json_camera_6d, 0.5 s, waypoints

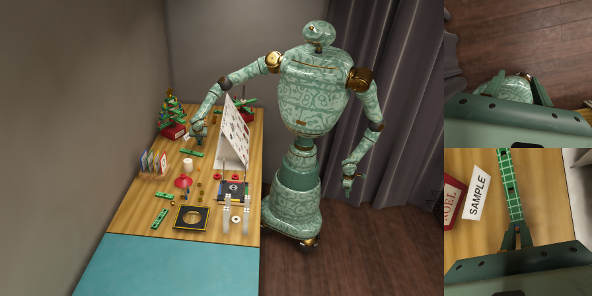R -148 -52 2097, 2 50 86, 100 3 -3, 10. L 802 282 2035, 18 84 50, -51 52 -69, 54. Base. Camera 1954, 0 -83 -56
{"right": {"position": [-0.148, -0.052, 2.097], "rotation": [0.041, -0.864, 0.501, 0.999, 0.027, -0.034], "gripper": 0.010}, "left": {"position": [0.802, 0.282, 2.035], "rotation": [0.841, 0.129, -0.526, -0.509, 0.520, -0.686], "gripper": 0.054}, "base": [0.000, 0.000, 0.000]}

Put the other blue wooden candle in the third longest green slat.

{"right": {"position": [-0.148, -0.052, 2.097], "rotation": [0.039, -0.863, 0.504, 0.999, 0.025, -0.034], "gripper": 0.023}, "left": {"position": [0.800, 0.281, 2.034], "rotation": [0.840, 0.127, -0.527, -0.509, 0.521, -0.686], "gripper": 0.054}, "base": [0.000, 0.000, 0.000]}
